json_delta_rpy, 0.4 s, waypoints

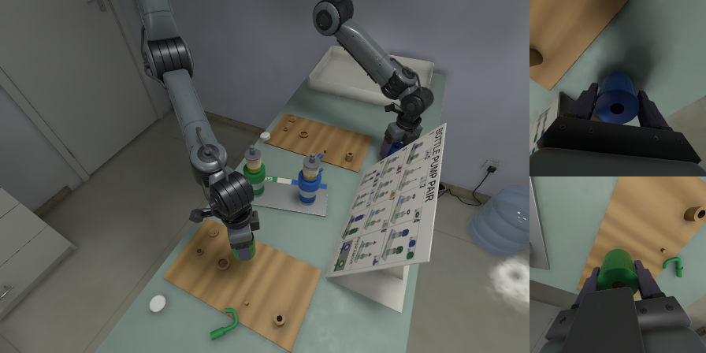R 464 -196 104, 0 0 -100, 99 -12 0, 59. L 262 403 42, 0 0 -100, 12 99 0, 68. Base. Camera 787 -214 724, -63 17 -76, 30 95 -4

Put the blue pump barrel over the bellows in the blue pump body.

{"right": {"position": {"x": 0.0, "y": 0.0, "z": 0.2}, "grip": 0.46}, "left": {"position": {"x": 0.0, "y": 0.0, "z": 0.1}, "grip": 0.45}}
